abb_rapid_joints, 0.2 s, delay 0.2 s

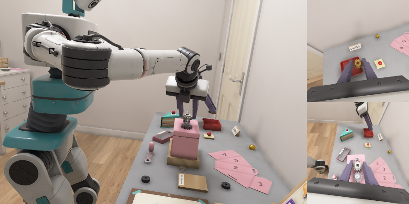R joints 81 58 -81 104 -77 56 -28, 516 -138 166, 23 60 -76, 93 -37 0, 37. L joints 78 30 -81 70 -115 57 22, 711 156 110, 55 -19 -81, -35 -94 -2, 37. Torso joints 353. Base. Camera 326 -923 396, 7 97 -24, 100 -5 8
T_ROB_R: MoveAbsJ [80.9,57.7,-80.8,103.7,-76.6,56.1,-27.9], vmax, fine, tool0;
T_ROB_R: g_MoveTo 37.2;
T_ROB_L: MoveAbsJ [78.3,30.1,-80.6,70.1,-114.7,56.5,22.3], vmax, fine, tool0;
T_ROB_L: g_MoveTo 37.3;
Set_torso [353.4];
Set_base [0.0,0.0,0.0];

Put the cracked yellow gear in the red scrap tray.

T_ROB_R: g_MoveTo 0.0;
T_ROB_L: MoveAbsJ [74.4,30.4,-80.9,65.4,-122.2,49.7,30.6], vmax, fine, tool0;
T_ROB_L: g_MoveTo 0.0;
Set_base [0.0,-0.1,0.0];
